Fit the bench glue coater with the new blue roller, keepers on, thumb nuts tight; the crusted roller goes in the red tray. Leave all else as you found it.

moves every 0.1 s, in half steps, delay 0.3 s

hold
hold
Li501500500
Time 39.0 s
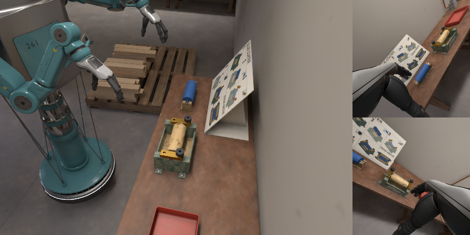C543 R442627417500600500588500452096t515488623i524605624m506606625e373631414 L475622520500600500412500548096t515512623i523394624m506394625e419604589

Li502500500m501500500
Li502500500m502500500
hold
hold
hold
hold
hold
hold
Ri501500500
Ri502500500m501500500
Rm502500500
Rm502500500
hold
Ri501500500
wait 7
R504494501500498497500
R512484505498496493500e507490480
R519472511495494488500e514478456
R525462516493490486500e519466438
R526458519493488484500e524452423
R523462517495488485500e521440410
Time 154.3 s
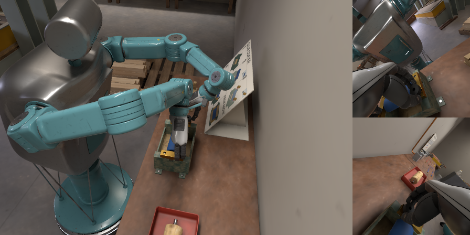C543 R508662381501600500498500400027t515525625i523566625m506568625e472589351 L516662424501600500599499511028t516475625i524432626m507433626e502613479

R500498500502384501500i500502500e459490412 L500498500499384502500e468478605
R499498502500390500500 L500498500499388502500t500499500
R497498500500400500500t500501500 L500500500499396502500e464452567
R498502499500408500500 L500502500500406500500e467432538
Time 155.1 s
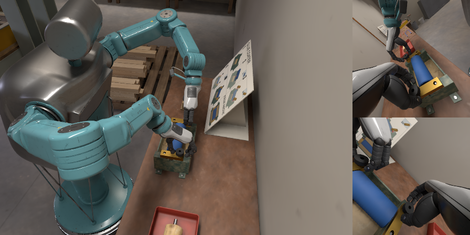C543 R507662382500600500600500496034t515522625i523571626m506571625e458587321 L515662425500600502493499600034t515478625i524428626m507429626e492601513

R501502498500430503500 L498502499502430501500e506502490
R503498500500432500500 L501498498500430500500e516526490
R501498498500430500500e497542476 L503498500498428499500e523528480
R501500498500428500500 L503500500498428499500
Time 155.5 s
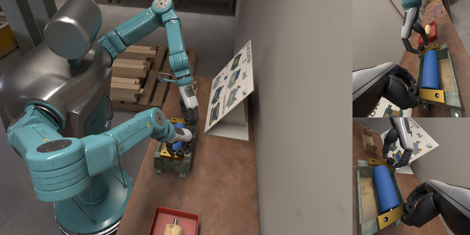C543 R507662381499600500589501545034t515522625i523571626m506571625e451589312 L515662425499600501445499584034t515478625i524428626m507429626e488590512

R500502497500428500500 L501500498500428500500
R500500500501422498500 L500500500500422500500
R500500500500412500500 L500500500500412500500
R500502500500404500500 L501502498502406501500e516486408
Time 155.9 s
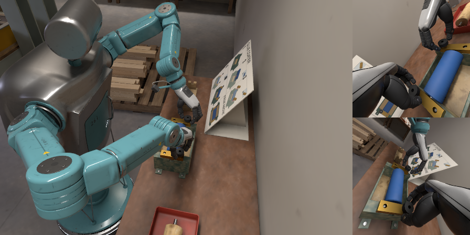C543 R507662381499600499557501582034t515522625i523571626m506571625e450596308 L515662424500600500411500546034t515478625i524428626m507429626e492594508

R500502500500396500500 L501502498502396501500e509484394
R500500500500388500500e564526570 L500500500502388501500e502486393
R500500500500384500500 L498500499502386501500
R499500502500384500500e561508595 L498500499502386501500
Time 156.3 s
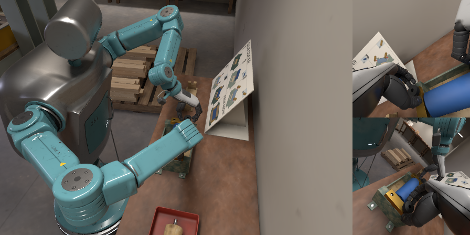C543 R507662381500600499496501600034t515522625i523571626m506571625e457608310 L516662424500600499401499484034t515478625i524428626m507429626e496592493

R500502500498384499500 L497502500502386501500e495508422
R503500500497394497500 L500500500503396500500e488494434
R502498501496436499500 L500498500501436498500
R500500500496476499500 L500500500500476500500
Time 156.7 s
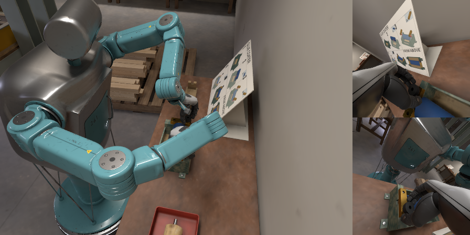C543 R507662381500600501424499565034t515522625i523571626m506571625e470613326 L516662424499600499445499416034t515478625i524428626m507429626e496592473

L500502500
hold
Rt500501500i500499500m500499500 Lt500499500i500502500m500501500
Rt500506500i500494500m500494500 Lt500494500i500507500m500506500
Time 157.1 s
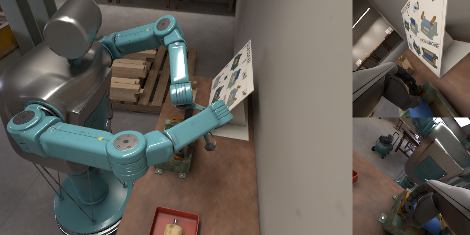C543 R507662381500600500405500530034t515522625i523571626m506571625e475612338 L516662425500600500482500402034t515478625i524428626m507429626e495592465

Ri500489500m500493500 L500498500500502500500
R500500500500502500500t500505500i500494500 Lt500495500i500507500m500506500
Rt500505500i500499500m500500499 L500500500500502500500t500495500i499501499m500501499
R501500498500530500500t501507498i500496498m500497498 L501500498500530500500t500499500i499504499m499502499
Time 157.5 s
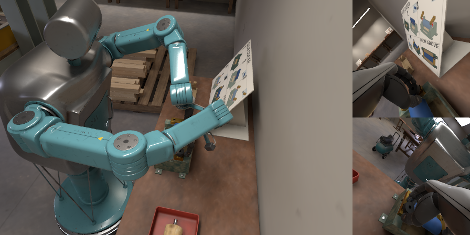C543 R507662381500600500405501530028t515526625i523568626m506568626e475612338 L516662424500600500481500402027t515474625i524432626m507432626e495592465

R501500498500572500500t502515495i499491497m500492497 L501500498498572499500t501491498i499509498m499506498e493474526
R500500500500600500500t503522492i498487496m499487496e461498416 L501500498498600499500t502482494i499513496m499510496
R500500500500610500500t503522492 L500500497500608500500t502477491i498515495m500513495
R500500500500612500500e441486412 L500500497500610500500t503477492
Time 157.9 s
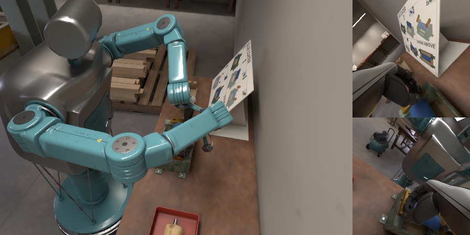C543 R507662381500600499410501544023t515528625i524565626m507567625e474612336 L516662425500600500467500406023t515472625i524433626m506433626e495591466

R500500500503610500500 L500498497498610499500m500511496
R501498498501610498500e435470428 L500498497497610500500e495496601
R501500498501612498500 L501498496497610500500
R502498501501602498500e449438467 L500498497498602499500e488514597
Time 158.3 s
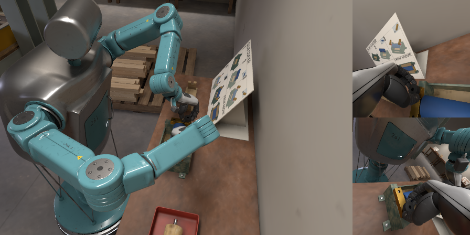C543 R507662381500600498468502595021t515529624i524564625m506565625e465611319 L515662425500600501410500456020t514470624i524435626m506435625e494585478

R503498500503586500500e464426490 L500498497498588499500
R501498498503576500500 L501498496499578502500
R501498498501572498500 L501498496499574502500
R500500500500570500500e495464515 L500498497497570500500e486512544
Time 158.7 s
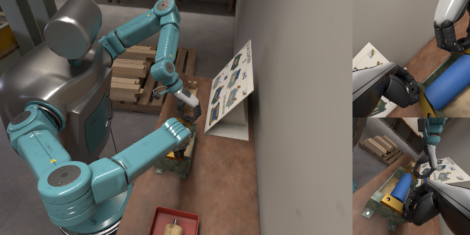C543 R507662381500600499541501591021t516529624i524564625m506565625e453603307 L515662425500600501404500529020t513471624i524435625m506435625e492587498

R500500500499570502500e508498507 L498498496499570502500e487500528
R501500498500572500500 L498498496499570502500
R503498500501572498500 L498498496497570500500
R503498500501572498500t501522493i498488496 L498496496497570500500t506477492
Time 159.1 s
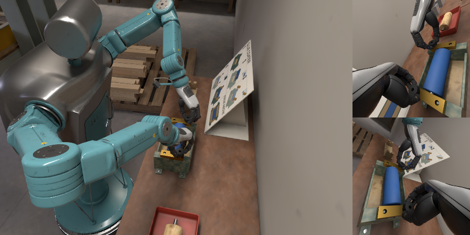C543 R507662382499600500580501559021t516529624i524564625m506565625e449590310 L515662425500600501432500573020t513471624i524435625m506436625e490590510

R501500498500576500500 L500496494499574502500e525596514
R501500498500584500500 L498498496499584502500e531616500
R503500500500592500500 L498498499497594503500
R501500498500602500500e548482586 L497496497499602502500
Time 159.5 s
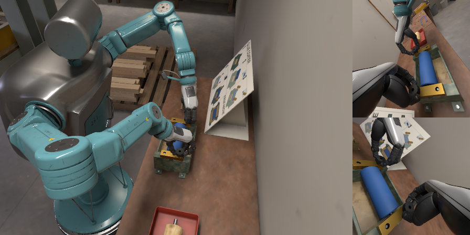C543 R507662382500600500599500512021t515529624i524564625m506565625e453590313 L516662425501600501476499597020t515472624i524436625m506436625e490595514

R501500498500608500500 L497496497499608502500t502476491i498513496m500508496
R501500498500610500500e542502589 L496498499499610502500
R500500497499610502500 L496498499500610503500e526510399
R498500496499600502500 L496498499502612501500e520494391
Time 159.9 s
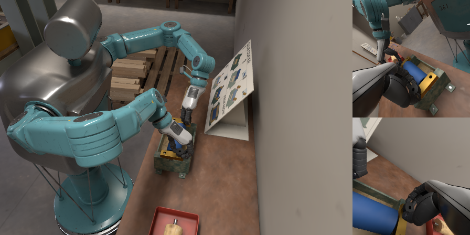C543 R507662382500600501584500446021t513528624i524563625m506564625e463586328 L516662425501600501543499590020t517472624i524435625m506437625e496613510

R498500496500584500500t509524492i498491497 L496498499502606501500t498477492m500508497
R498498499500552500500 L496496502502568501500
Rt514523493 Lt493478492m500506498
Lt490478492
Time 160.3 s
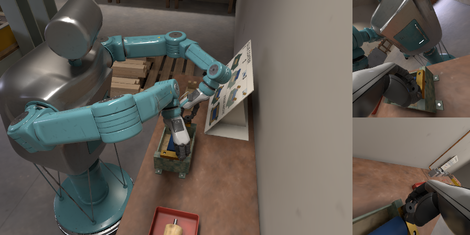C543 R508662381501600500527500404019t507529623i524561625m506564625e470588344 L516662424501600499594499533019t522471624i524435626m506438624e501615490

Rt516524493
L497496503502502501500
Lt489478492
Rt517524492i497491497
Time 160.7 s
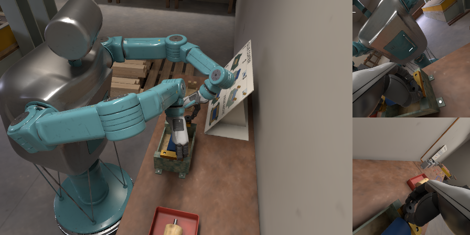C543 R508662381501600500513500401019t507529623i524561625m506564625e472590347 L516662424500600499599500514018t523470624i524435626m505439625e502616482

Rt509512497i498495498m500495498 Lt494489497i499507498m501503499
Rt499500500i500499500m500499500 Lt501500500i500501500m500501500
Rt499499500i501501500m500501500 Lt500501500i500499500m500499500
Rt500499500i500502500m500502500 L496498505503500500500t499501500i500498500m500498500
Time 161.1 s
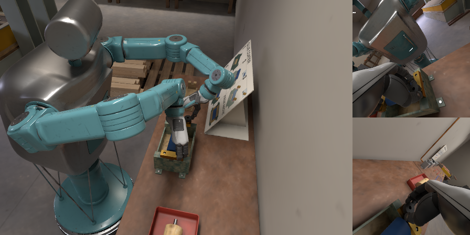C543 R508662381500600500513500401020t508529624i524562625m506564625e472590347 L516662424500600499599500514018t523470624i524435626m505439625e502616482

R499500502500500500500t501499500i500502500m500503500 Lt499501500i500498500m500497500
R500500500500498500500t501498500i500503500m500503500 Lt499502500i500497500m500497500
R500492500t504492500i500508500m500508500 L500490500500498500500t496508500i500493500m500489500e499488502
R500474500t506488500i500514500m500512500 L500474500t494514500i500488500m501484500
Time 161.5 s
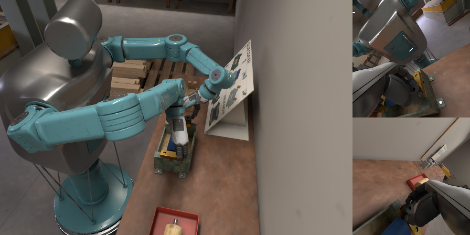C543 R508662381501600500512500401024t506526624i524564625m506566625e472590347 L515662425500600500599500514024t524474624i524433626m505437625e502616482

R497452497t506486501i500517501m500515500 L500452503500500500500t494515500i500486500m501483500
R495434493m500510500 L498434509t496510500m501489500
R488426477t503495500i499506500e469454478 L498428524
R478430455500502500500e451436468 L495432549t498501500i500499499
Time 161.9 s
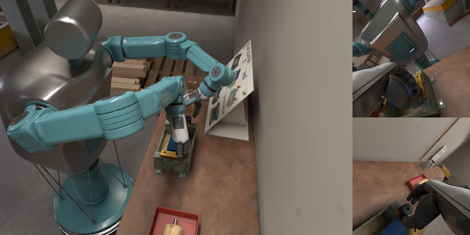C543 R508658381501600500513500401044t511517624i525575625m506577625e471588347 L515658425500600500599500515045t519484625i524423626m505424625e502613482

R467438434e434426460 L496438573500502500500e489466559
R460444418e429440442 L494444590t499500500e484470574
R460452418e435466431 L491452590
R466462429500502503500e447484439 L493460579
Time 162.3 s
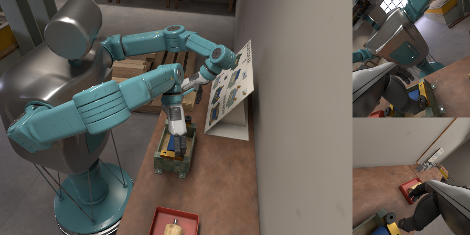C543 R504644375501600500512500401059t515510624i524584625m506584625e465579343 L515644432500600500599500514059t516491624i524416625m506416625e501607486

R478474452 L497474553502502501500
R488486477 L498488524e493488515
R497496495
hold
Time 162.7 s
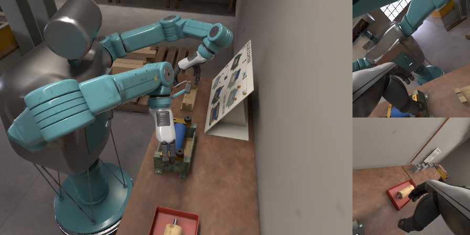C543 R496635359500600501512501401059t515510624i524584625m506584625e451570330 L514634449500600500599500514060t515491624i524416625m506416625e497602501

hold
hold
hold
hold
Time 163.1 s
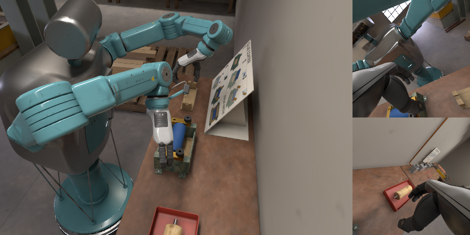C543 R496634357500600501511501401059t515510624i524584625m506584625e449570327 L513634451500600500599500513060t515491624i524416625m506416625e496601503

hold
hold
hold
hold
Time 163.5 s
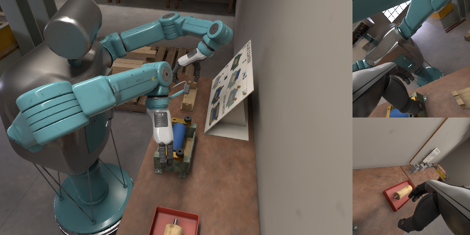C543 R496634358500600501511501401059t515510624i524584625m506584625e449570328 L513634451500600500599500513060t515491624i524416625m506416625e496601503

hold
hold
hold
hold
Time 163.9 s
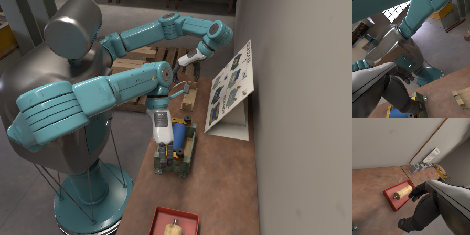C543 R496634358500600501511501401059t515510624i524584625m506584625e449570328 L513634451500600500599500513060t515491624i524416625m506416625e496601503

done
